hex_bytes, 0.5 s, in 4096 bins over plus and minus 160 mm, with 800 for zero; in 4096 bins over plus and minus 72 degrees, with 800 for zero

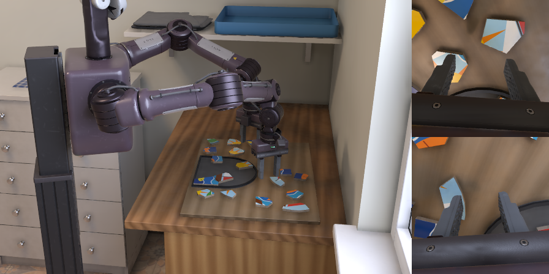R 204 821 1608, 0 100 0, -94 0 -34, 44. L 166 820 1866, 0 100 0, 76 0 -65, 60. Base. Camera 883, 0 39 92, 100 0 0

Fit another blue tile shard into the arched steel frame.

7305F088B8008008009A39CE9518AE7FD7F8B366B2800800800
